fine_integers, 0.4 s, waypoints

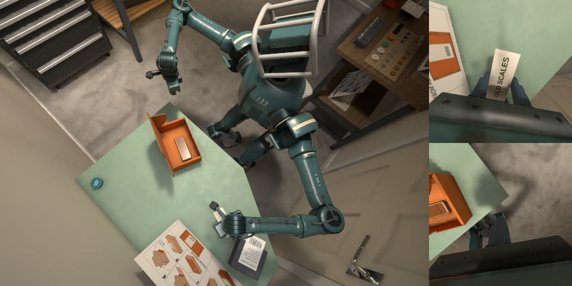R 390 -222 131, 0 -1 -100, -9 -100 1, 0. L 423 405 99, 2 -1 -100, -99 -10 -2, 44. Base. Camera 517 336 981, -22 -27 -94, -90 43 8
39016,-22169,13143,31316,-1421,1,0,42259,40489,9942,-23283,20983,-257,4397,0,0,0

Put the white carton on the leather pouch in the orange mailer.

39018,-22179,13139,31317,-1421,4,0,42644,35601,12875,-23102,21181,-239,4205,1,7,5
